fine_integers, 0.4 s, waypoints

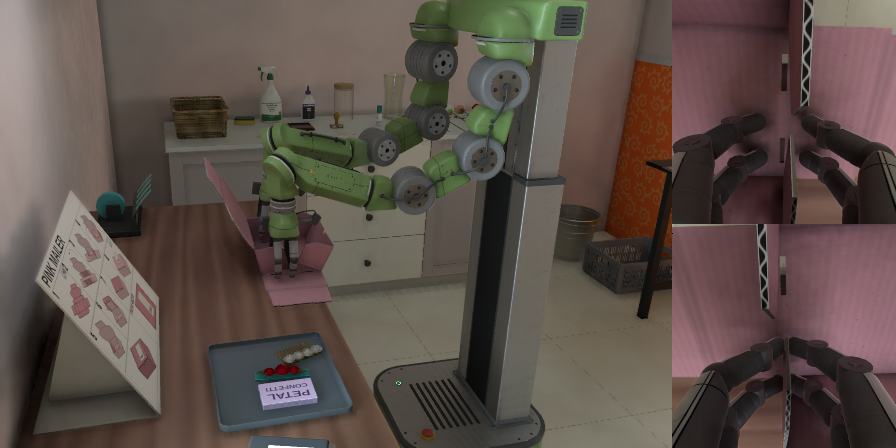R 565 -80 833, 14 0 -99, 2 100 0, 0, tips 19 -5 147, 18 9 147, -18 7 145, -18 -7 144. L 556 126 817, 1 0 -100, 2 100 0, 29, tips 18 22 146, 18 -23 146, -18 -23 146, -18 22 147. Base. Camera 783 1513 1475, -23 -90 -36, -97 24 2
56474,-8027,83309,317,29995,50,0,1870,-451,14674,1842,943,14691,-1842,667,14526,-1842,-657,14432,55615,12623,81748,245,31311,7,2946,1817,2215,14649,1842,-2331,14626,-1842,-2256,14623,-1842,2242,14655,0,0,0

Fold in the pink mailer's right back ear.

55972,-8073,81602,298,29497,-85,0,1870,398,14275,1842,-205,14193,-1842,-752,14087,-1842,389,14120,54981,12771,79933,354,31432,6,3854,1904,2711,14829,1842,-2722,14901,-1842,-2276,14627,-1842,2629,14752,-9,37,-1
